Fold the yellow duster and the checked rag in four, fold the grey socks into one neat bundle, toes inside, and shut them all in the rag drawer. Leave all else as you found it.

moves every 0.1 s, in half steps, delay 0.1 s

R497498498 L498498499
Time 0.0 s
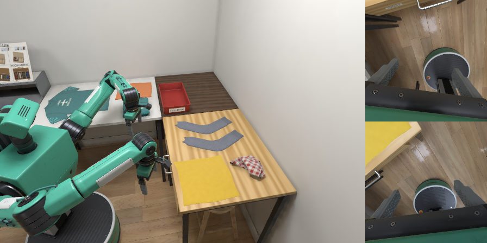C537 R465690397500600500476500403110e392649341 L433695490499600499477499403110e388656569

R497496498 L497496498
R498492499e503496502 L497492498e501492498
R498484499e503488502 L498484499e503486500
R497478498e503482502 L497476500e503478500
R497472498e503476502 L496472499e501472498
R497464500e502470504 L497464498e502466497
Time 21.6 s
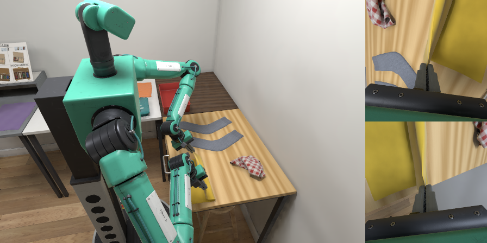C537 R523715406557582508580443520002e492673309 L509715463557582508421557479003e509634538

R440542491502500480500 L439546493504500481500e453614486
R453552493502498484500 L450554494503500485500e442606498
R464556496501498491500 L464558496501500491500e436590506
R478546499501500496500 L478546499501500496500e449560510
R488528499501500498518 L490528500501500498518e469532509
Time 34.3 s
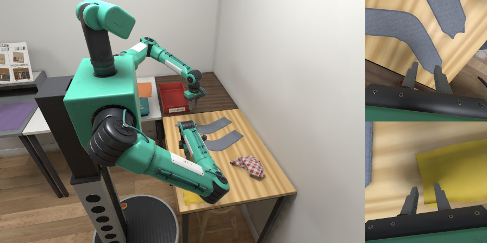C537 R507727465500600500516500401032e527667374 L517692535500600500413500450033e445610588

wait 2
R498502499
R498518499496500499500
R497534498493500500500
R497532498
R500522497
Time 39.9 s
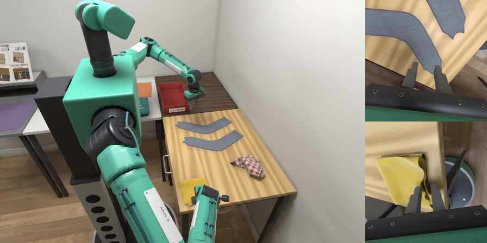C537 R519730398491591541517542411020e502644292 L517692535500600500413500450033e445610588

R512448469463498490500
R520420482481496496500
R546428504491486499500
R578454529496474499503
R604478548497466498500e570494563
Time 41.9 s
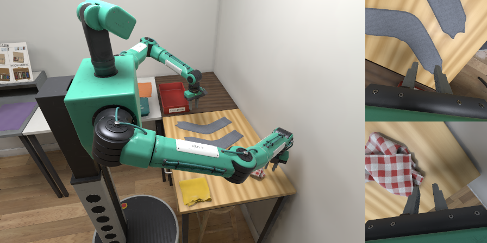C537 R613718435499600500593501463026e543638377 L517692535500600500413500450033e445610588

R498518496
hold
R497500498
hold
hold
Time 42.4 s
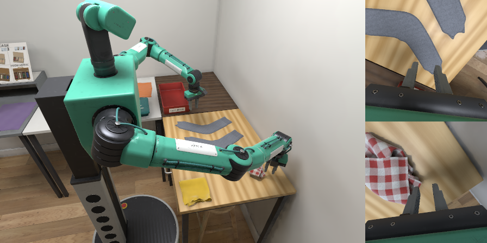C537 R613722435500600500593500462026e543639378 L517692535500600500413500450033e445610588

hold
hold
R496496495
hold
hold
hold
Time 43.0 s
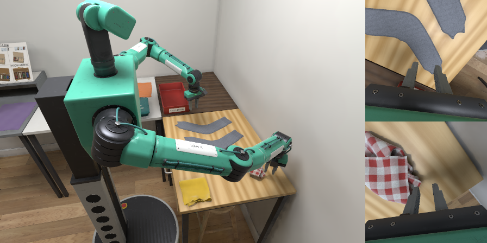C537 R613722435500600500593500462026e543639377 L517692535500600500413500450033e445611588

R496506499500500503500
R490522503503500507500
R487538508505500511500
R487550508505500511500
R488546506504500508500
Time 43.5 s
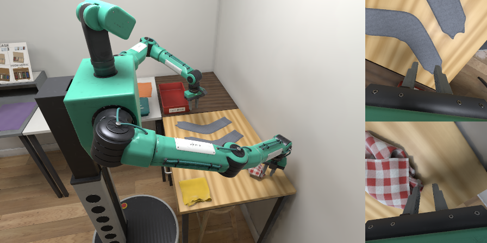C537 R611730436493600503592507462026e539643389 L517692535500600500413500450033e445611588

R486530502
R487512498
hold
hold
hold
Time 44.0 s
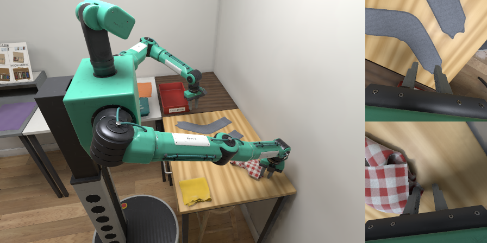C537 R610733437492600504592509463025e536643399 L517692535500600500413500450033e445610588

hold
Re488498531
hold
R489504495500500500475
R492498494e508508479
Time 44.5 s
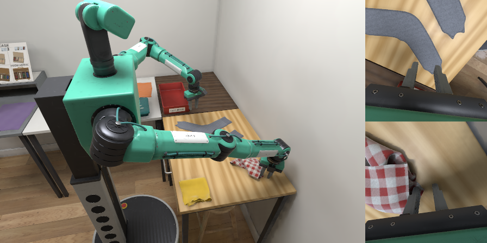C537 R610733437492600503592508463025e535642403 L517692535500600500413500450033e445610588

R491488496e522508442
R490486493498500499500e523508430
R482488497e514508443
R483490500500500497500e507510466
hold
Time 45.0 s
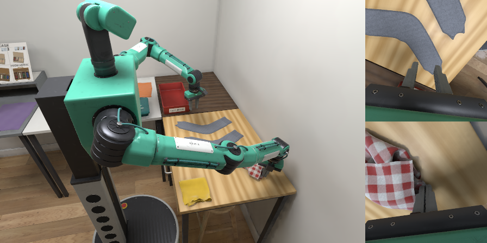C537 R609732437492600503592508463001e539644389 L517692535500600500413500450033e445610588

R493496500
hold
hold
R498498496500500500525
hold
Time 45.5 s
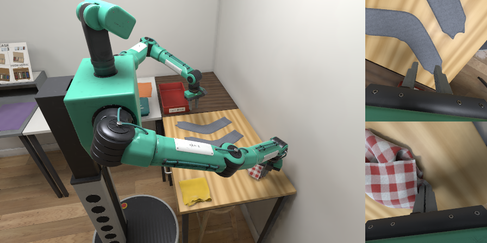C537 R608732438493600502592507463015e539645387 L517692535500600500413500450033e445610588

R498498499
R501502498
R500506497
R494508498
R491508499501500498494
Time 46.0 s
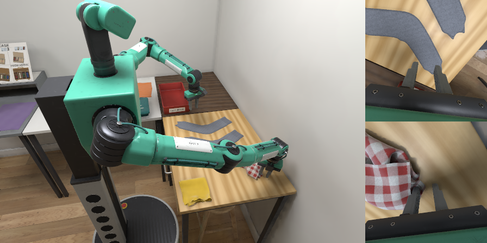C537 R609733438493600502592507463026e538645391 L517692535500600500413500450033e445610588

R488506499
R487504498500500500487
R490504497
R490506497500500500494
R487504498500500500494
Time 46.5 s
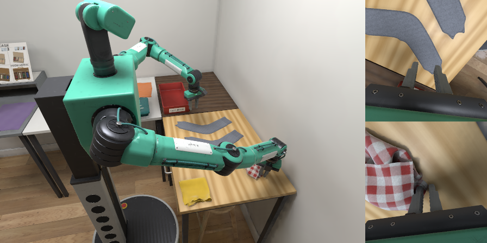C537 R607733439493600503593507463004e538646387 L517692535500600500413500450033e445610588

R488504496500500500495
R490504497
hold
hold
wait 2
R494482498
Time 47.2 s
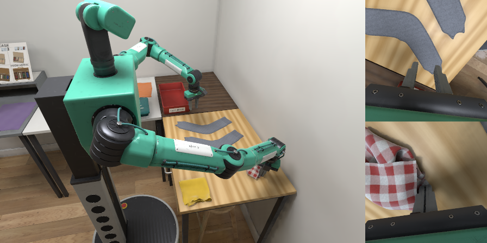C537 R606733439494600503593507463001e539646385 L517692535500600500413500450033e445610588

R492452497
R490412500500498500500
R484386505500494500500
R466382520498484499500e521452458
R445392532500476497500e519454464
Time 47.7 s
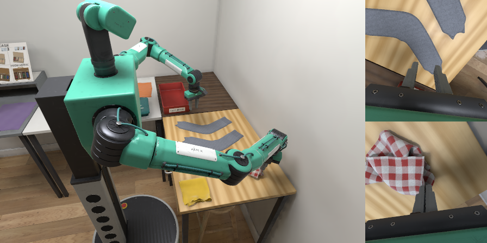C537 R604714440494600503594507466001e544638372 L517692535500600500413500450033e445610588

R432400540500472497500
R428402542500470497500
R426402545500468497500
R427404543498466499500
R427404543498466499500
